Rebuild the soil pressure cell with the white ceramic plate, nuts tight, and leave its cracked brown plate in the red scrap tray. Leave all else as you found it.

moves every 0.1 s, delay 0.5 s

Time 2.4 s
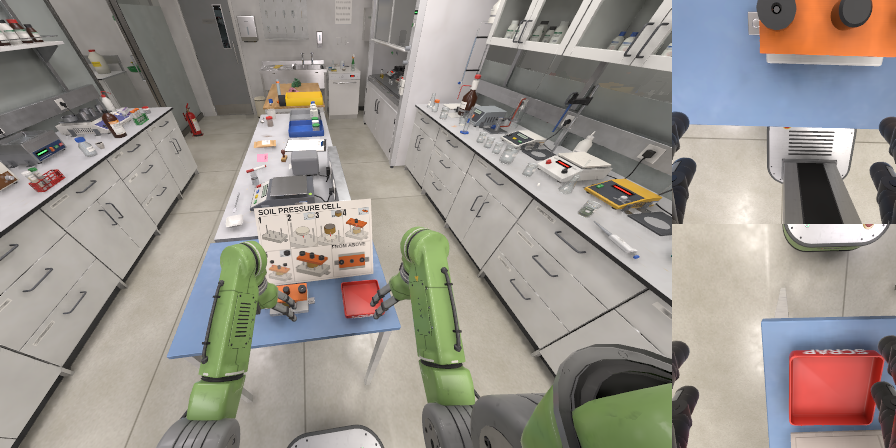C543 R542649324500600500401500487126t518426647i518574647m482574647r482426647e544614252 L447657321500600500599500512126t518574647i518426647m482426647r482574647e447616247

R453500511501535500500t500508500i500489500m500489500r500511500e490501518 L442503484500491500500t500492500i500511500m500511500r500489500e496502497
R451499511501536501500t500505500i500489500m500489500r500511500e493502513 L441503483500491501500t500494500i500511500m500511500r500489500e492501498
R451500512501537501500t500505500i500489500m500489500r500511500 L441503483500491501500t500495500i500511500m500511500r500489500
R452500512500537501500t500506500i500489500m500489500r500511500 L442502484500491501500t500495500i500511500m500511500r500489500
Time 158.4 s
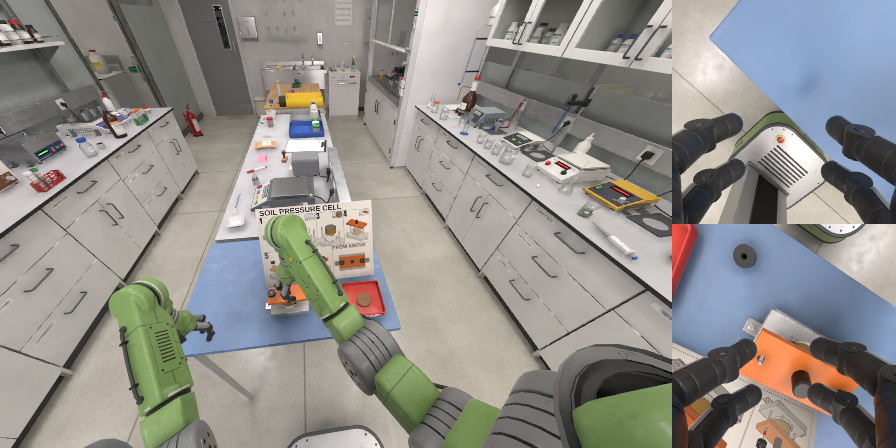C543 R473653337499600502429500430036t519474646i518526646m482525646r482475646e517618279 L395670306500600500562500579057t518536646i518463646m482464646r482536646e438624244

R502523498
R501509499
hold
hold
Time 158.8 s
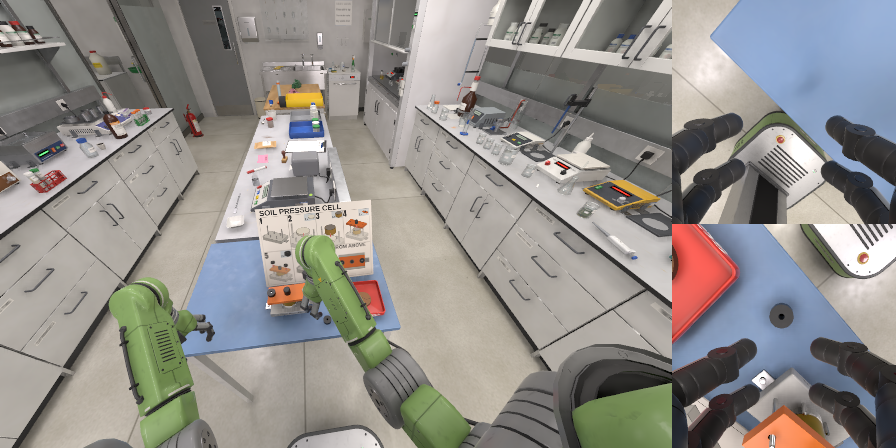C543 R485668333500600500445500417036t519474646i518526646m482526646r482474646e526629272 L394670306500600500562500579057t518536646i518463646m482464646r482536646e438624245

hold
R501500499
hold
R500501499
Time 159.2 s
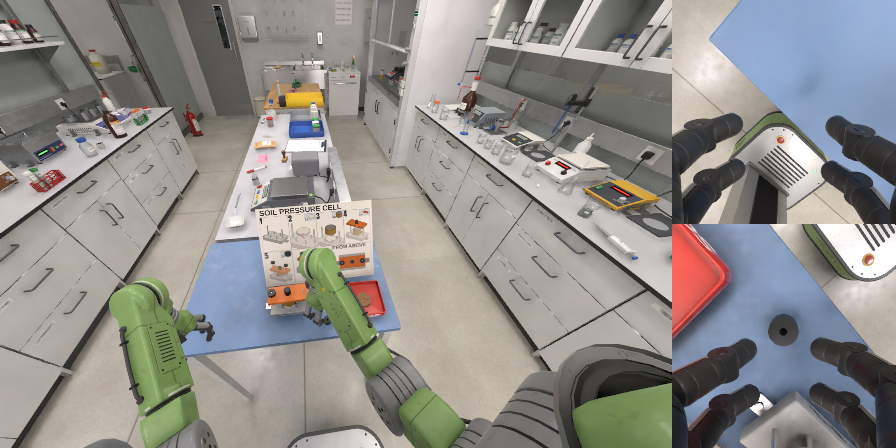C543 R486674333500600500444500417036t519474646i518526646m482526646r482474646e527632270 L395670306500600500562500579057t518536646i518463646m482464646r482536646e438624244

Re501480498
Re501479498
hold
Re502479498
hold
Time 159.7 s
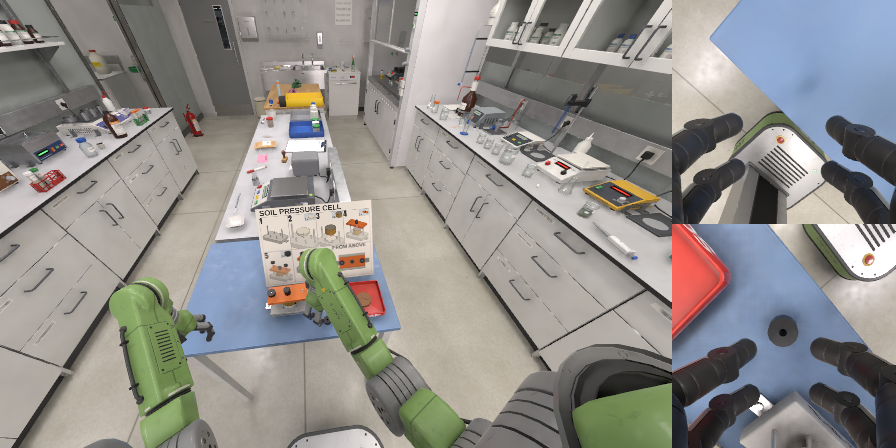C543 R486674332500600500444500417036t519474646i518526646m482526646r482474646e527632270 L395670306500600500562500579057t518536646i518463646m482464646r482536646e438624244

hold
R501508499
R501517499
R501521500500499500500
R501520500t500503500i500498500m500498500r500502500
R502514499500500500500t500508500i500492500m500492500r500508500
R502506499t500511500i500489500m500489500r500511500
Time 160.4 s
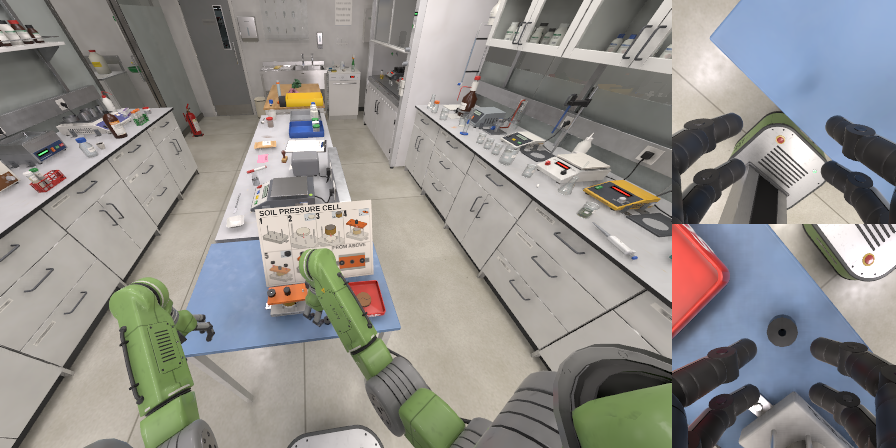C543 R486676332500600500444500417036t519474646i518526646m482526646r482474646e527633270 L395670306500600500562500579057t518536646i518463646m482464646r482536646e438624244

R501501499t500512496i500482494m500483494r500518494
Rt499527485i500461477m500462478r500538478
Rt499541471i500446454m500451458r500549458
Rt500543468i500445451m500459462r500541462
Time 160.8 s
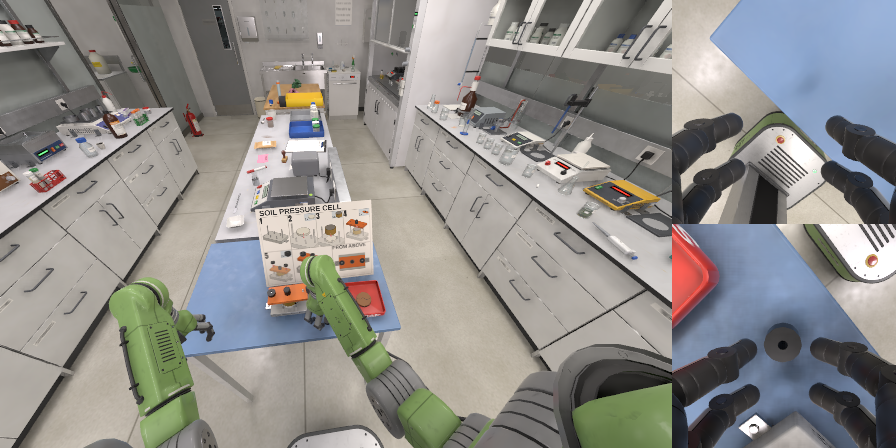C543 R486684333500600500445500416034t519476646i518525646m482525646r482475646e528636269 L395670306500600500562500579057t518536646i518463646m482464646r482536646e438624244

Rt501543468i500443450m500459463r500542463
hold
Ri500443449
Rt498542470r500541462
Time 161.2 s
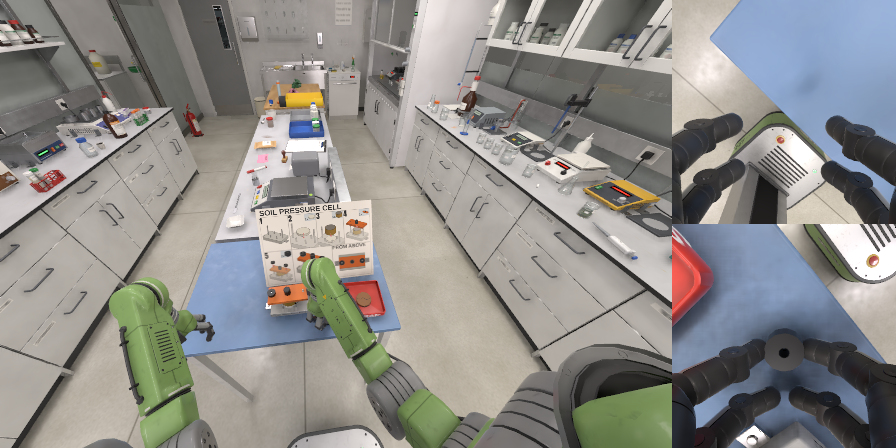C543 R486685333500600500445500417020t518483645i518518645m482505640r482495640e528636269 L395670306500600500562500579057t518536646i518463646m482464646r482536646e438624244

hold
R501499499
hold
hold
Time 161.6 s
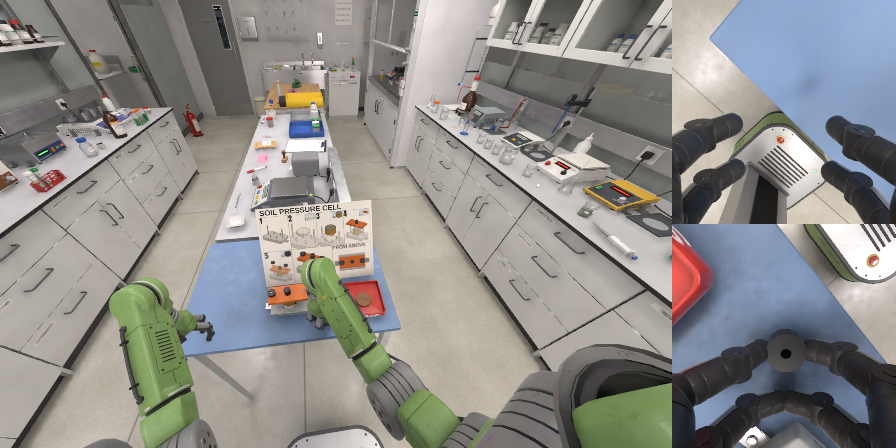C543 R486685333500600500445500417019t520484644i518519645m482504640r482496640e528636269 L395670306500600500562500579057t518536646i518463646m482464646r482536646e438624244

R501495499
R500488499
R500473500500501500500t502542470
R498459503500503500500
